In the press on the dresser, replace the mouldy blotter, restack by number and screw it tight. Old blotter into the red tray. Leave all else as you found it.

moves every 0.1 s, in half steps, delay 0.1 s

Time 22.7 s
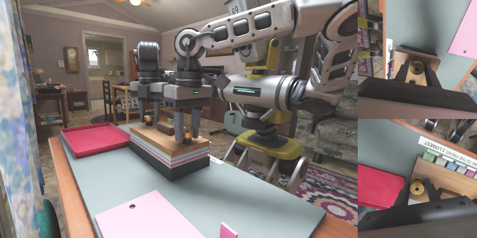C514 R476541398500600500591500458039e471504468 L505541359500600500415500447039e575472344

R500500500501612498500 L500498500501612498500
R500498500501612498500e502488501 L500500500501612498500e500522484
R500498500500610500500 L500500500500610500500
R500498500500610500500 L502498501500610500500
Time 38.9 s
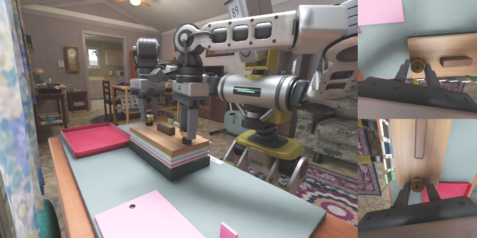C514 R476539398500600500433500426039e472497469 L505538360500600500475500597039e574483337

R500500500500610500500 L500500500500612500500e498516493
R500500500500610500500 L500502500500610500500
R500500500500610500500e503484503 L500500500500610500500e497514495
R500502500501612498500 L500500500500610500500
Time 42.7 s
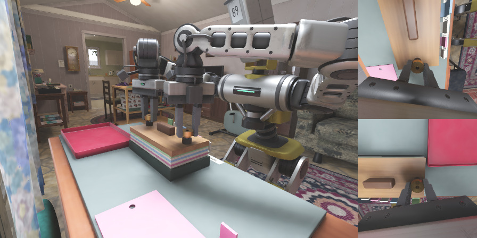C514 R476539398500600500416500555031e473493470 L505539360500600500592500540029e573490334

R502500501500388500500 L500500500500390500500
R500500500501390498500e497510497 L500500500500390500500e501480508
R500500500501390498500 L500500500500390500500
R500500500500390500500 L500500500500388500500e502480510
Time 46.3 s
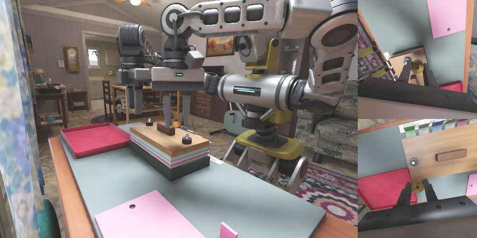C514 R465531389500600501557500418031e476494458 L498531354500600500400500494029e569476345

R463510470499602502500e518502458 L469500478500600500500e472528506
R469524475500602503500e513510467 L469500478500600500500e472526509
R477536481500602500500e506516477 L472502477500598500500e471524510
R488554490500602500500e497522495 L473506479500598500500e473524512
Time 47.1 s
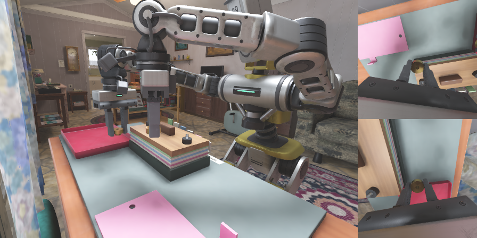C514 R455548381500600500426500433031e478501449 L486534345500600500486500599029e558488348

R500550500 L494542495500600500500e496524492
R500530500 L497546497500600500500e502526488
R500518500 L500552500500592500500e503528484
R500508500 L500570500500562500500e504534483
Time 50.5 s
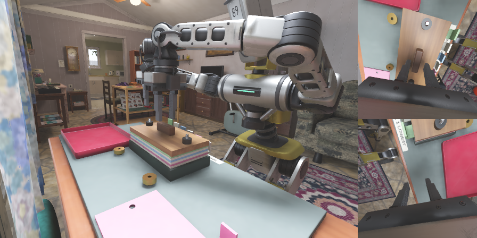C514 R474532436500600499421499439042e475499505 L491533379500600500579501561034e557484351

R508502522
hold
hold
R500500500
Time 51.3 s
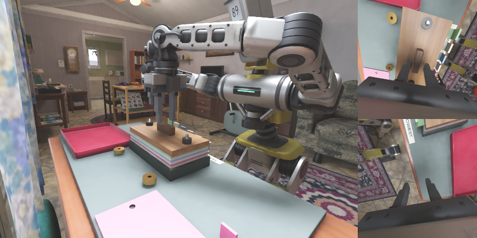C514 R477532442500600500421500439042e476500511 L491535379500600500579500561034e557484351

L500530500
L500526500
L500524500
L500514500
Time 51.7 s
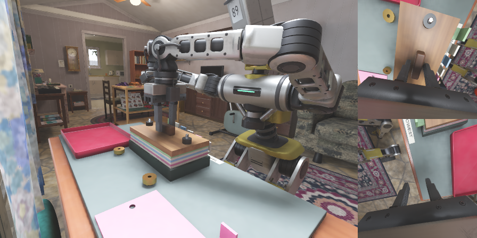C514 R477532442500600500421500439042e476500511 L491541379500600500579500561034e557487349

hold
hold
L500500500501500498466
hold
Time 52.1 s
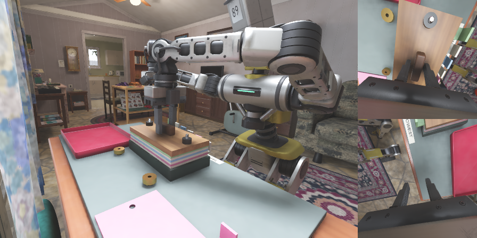C514 R477532442500600500421500439042e476500511 L491543379500600500579500561033e556488349

hold
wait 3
L502492501
L502482501
L500474500
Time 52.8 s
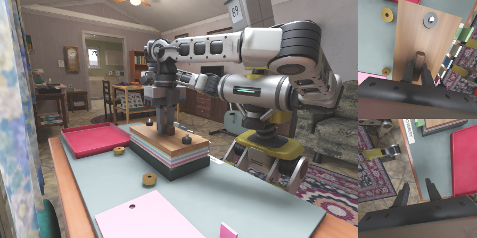C514 R477532442501600500421500439042e476500511 L491542379500600500579500561020e556488349

L500472500
L500472500
L500472500e504482508
L500472500
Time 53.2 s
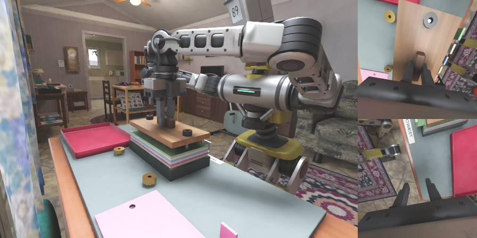C514 R477532442501600500421500439042e476500511 L491537379500600500579499561020e557486350

L501470498
L509472489
L519474479
L532484469
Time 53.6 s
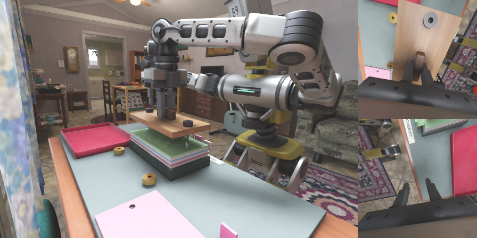C514 R477532442501600500421500439042e476500511 L491531378500600500579500561020e558483351

L538494462
L541500459e543496463
L541500459e543496465
L540500460e545500467
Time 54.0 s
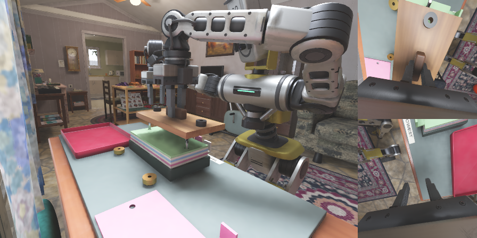C514 R477532442501600500421500439042e476500511 L499529370500600500579500561020e566482343

L541500459500500500500e543502468
L541500459e545502469
L541500459
L541500459
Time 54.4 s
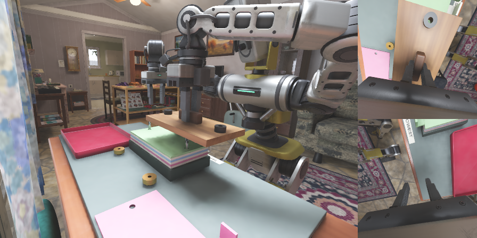C514 R477532442501600500421500439042e476500511 L508529361500600500579500561020e575482336

L541500459
L540500460
L540500460
L541500459e547504484
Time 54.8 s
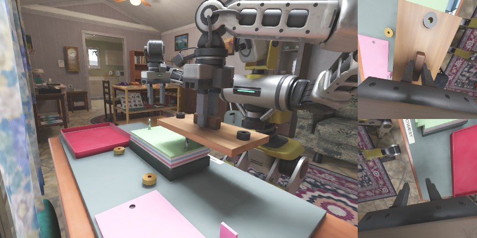C514 R477532442501600500421500439042e476500511 L517530352500600500579500561020e585485330

L541500459e548504485
L540500460e545508485
L541500459e544510487
L541500459
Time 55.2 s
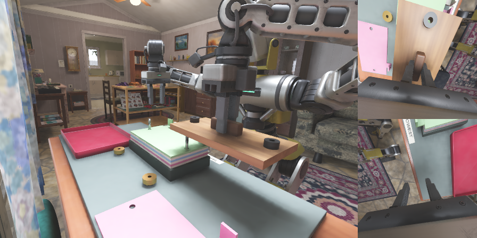C514 R477532442501600500421500439042e476500511 L526530343500600500579500561020e595486326

L540504460
L535518466
L527534473
L515548484
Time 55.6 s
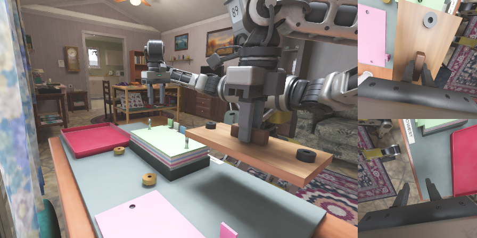C514 R477532442501600500421500439042e476500511 L534532334500600500579500561020e605490323

L508554493
L503556500e507516495
L500556500e504514495
L499556502e499520494
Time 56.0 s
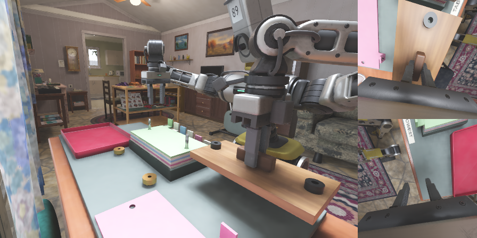C514 R477532442501600500421500439042e476500511 L537544332500600500579500561020e608495322

L499554502e499520494
L500540500e500512497
L500526500
L500518500
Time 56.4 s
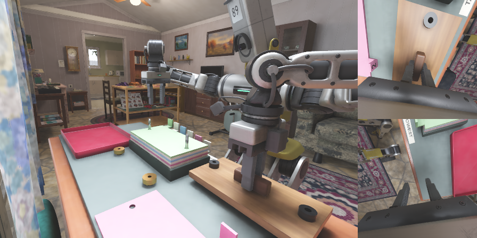C514 R477532442500600500421500439042e476500511 L536555332500600500579500561020e608498321

L500514500
hold
L500502500500500500515
hold
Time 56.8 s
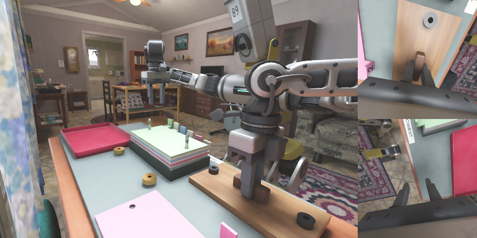C514 R477532442500600500421500439042e476500511 L536558332500600500579500561020e607499320

hold
hold
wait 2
R506500487500500500470 L500484500
R515500471e494484475 L500464500
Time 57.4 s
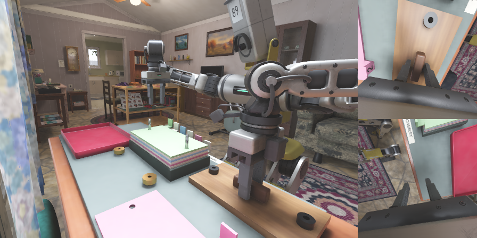C514 R477532442500600500421500439042e476500511 L536558332500600500579500561035e607500320

R527500447 L500434500
R535502428 L499412504502500501500
R542502416 L492416517511500509500
R545502413 L485434529520500516478e512486504
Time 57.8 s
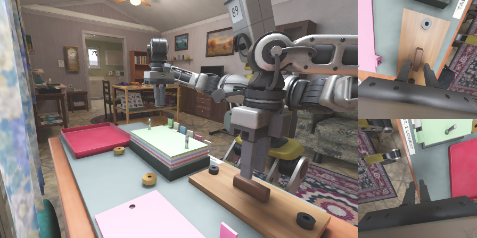C514 R482532431500600500421500439012e474496500 L536545332499600501579500561035e608495321

R543508414500498500500 L481460536527500521500e517498501
R537514425 L479482542531500522500
R526520449 L479496542531500522500
R513522474e502498476 L478502544530500524500
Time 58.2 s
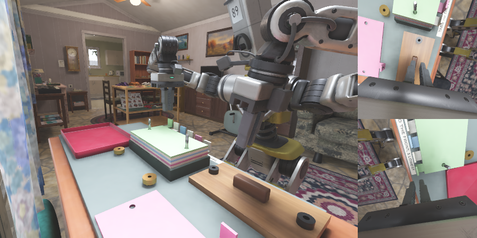C514 R491534413500600501421501438012e472493481 L532535340485597519579500561013e611495321

R505514491 L476504545530500524500
L475508547530500524500
L470516553528500523500
L466522558525500520500
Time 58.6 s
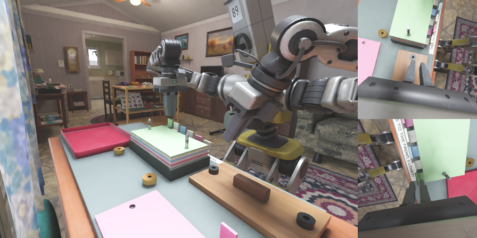C514 R493537409500600500421501438012e473493478 L527536350469586540579500561013e615501320

L470522547517500514500e490516497
L477518532508500506500e486502499
L487510516
L496504505
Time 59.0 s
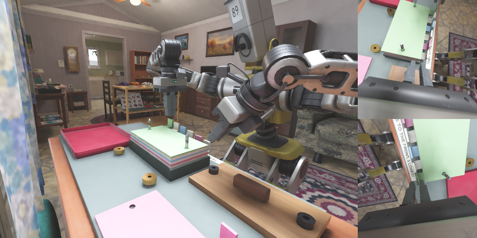C514 R493537409500600500421501438012e472493478 L521540360461577551579500561013e613505319

hold
hold
R500512497 L500508500
R500524497 L499518502
R500530497 L497524503
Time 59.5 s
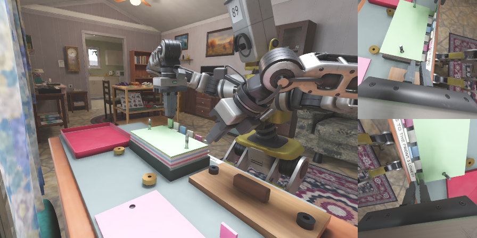C514 R493538409501600500421500438012e472493478 L521541360461577551579500561013e613505319

R500530500500502500500 L497526503
R500528500 L497526503
R500522500 L500522503
R502512501 L502512501
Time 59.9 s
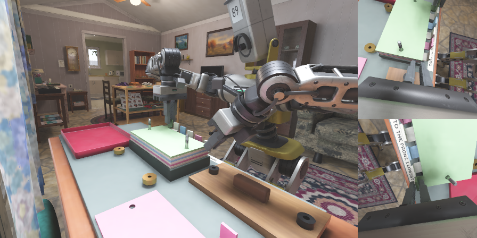C514 R493544409500600500421501439012e471496478 L520547361461577551579500561013e612507319

hold
R500500500
R498500499499500502488 L498500499
hold
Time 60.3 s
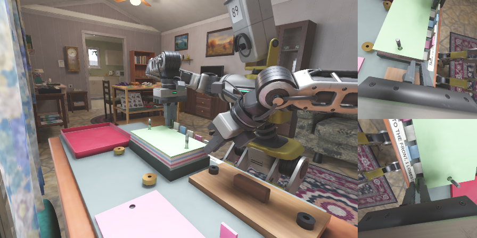C514 R493546409500600500421501439012e471497478 L520549361461577551579500561013e612508319

hold
hold
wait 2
R500494500503500497500
R500488500505500494500
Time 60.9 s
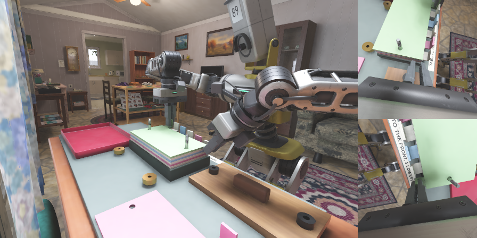C514 R493546409500600500421500439004e471497478 L520549361461577551579500561013e612508319

R498482499509500492500
R498478499510500490500 L499500502
R500480497508500491500 L497500503
R500486500506500492500 L495500506
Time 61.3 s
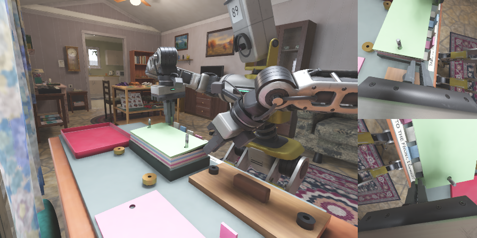C514 R492542409506600506421508439004e472496475 L520549361461577551579500561013e612508319

R500494500 L494500508
L494500508
L498500506
hold
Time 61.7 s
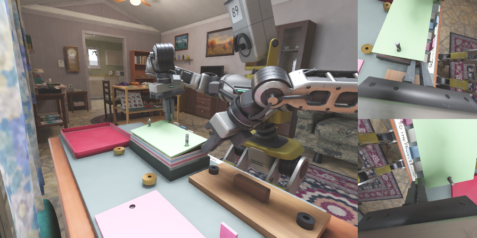C514 R492540409509599508421512440004e472496474 L519549363461577551579500561013e611507319

L500500500502500501500
hold
hold
R500500500499500502500 L500498500
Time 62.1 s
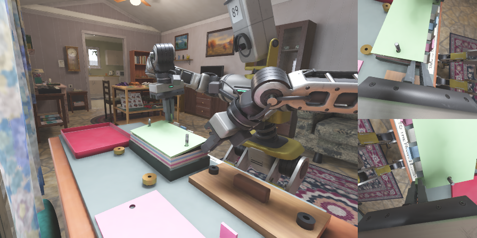C514 R492541409509599508421512440004e472496474 L519549363460576551579500561013e611508319

R500504500494500508500 L500496500
R500508500487500513500 L500494500
R500510500486498514500 L500492500
R500508500486500514500 L500492500
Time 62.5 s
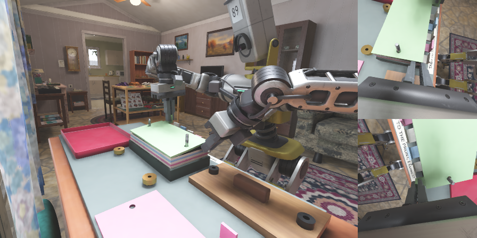C514 R492541409504600504421505439004e472496476 L519548363460576551579500561013e611507319

R500506500485500519500e501490521 L500492500
R500504500484500520500 L500492500
R500502500485500519500 L500492500
R500500500486500517500 L498490499
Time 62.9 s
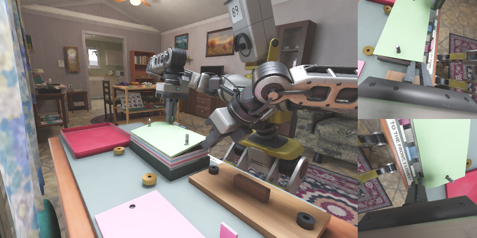C514 R492543409490599492421487439004e472494480 L519546363460576551579500561013e611507319

R500494500491500511500 L500488500
R500490500 L500488500
R500488500 L500490500
R500488500 L500490500
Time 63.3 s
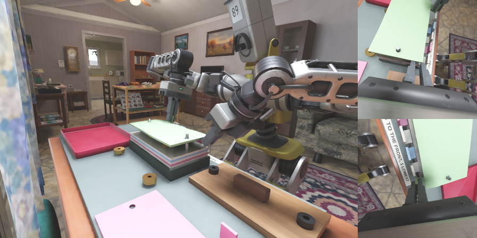C514 R492542409482597485423477441004e472493482 L519544363460576551579500561013e611506319

R500488500 L499488502
R500490500 L499488502
R500490500 L500488500
R500488500 L500488500
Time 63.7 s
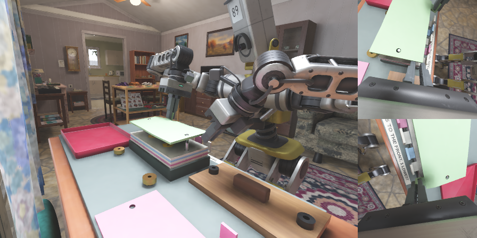C514 R492539409482597486423477441004e472492482 L518541363460576551579500561013e610505319

R500488500 L500488500
R500488500 L500490500e497486503
R500488500 L500490500e497486503
R500488500 L500488500e499492502
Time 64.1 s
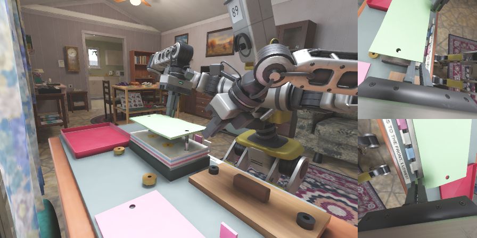C514 R492537409482597486423477441004e473491482 L519539363460576551579500561013e610504319

R500490500 L500488500e497498500
R500492500 L500490500
hold
hold
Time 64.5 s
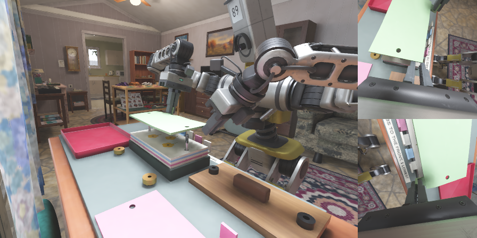C514 R492535409482597486423477441004e473490482 L519536363460576551579500561013e610503320

hold
R500496500494500498500
R500492500489500494500
R501488498482500488500
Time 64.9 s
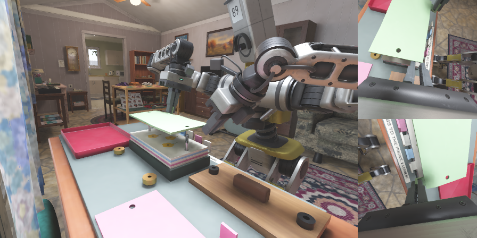C514 R493534409483597484423477441004e473491483 L519536363460576551579500561013e610503320

R502484501476500486500 L503500500498500499500
R487488526480500487500 L512498494495500496500
R473492553488500490500e508526589 L527496488492500494500
R460498576494500495500e518526599 L553492479486500489500
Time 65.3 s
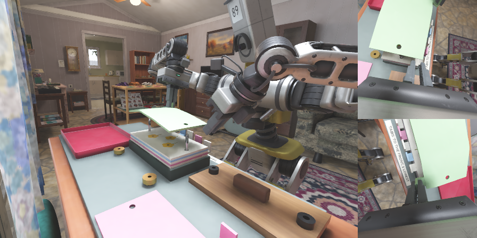C514 R492531411491595470421475445004e473495494 L520536363461578550579500561013e611502320

R453502588 L576488469478500482500
R450504591 L582486465475500480500
R449506592 L578490467473500479500
R450506594 L560492474473500479500
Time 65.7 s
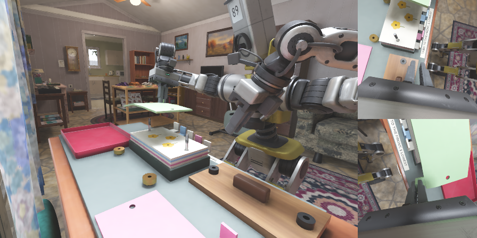C514 R482531429494594467420475445004e478502515 L534534356470588538579500561013e619500321

R450504594 L539496480473500479500
R449504592 L527498486473502476500e481468505
R450506591 L523498488473502476500
R451516589 L520498488473500479500
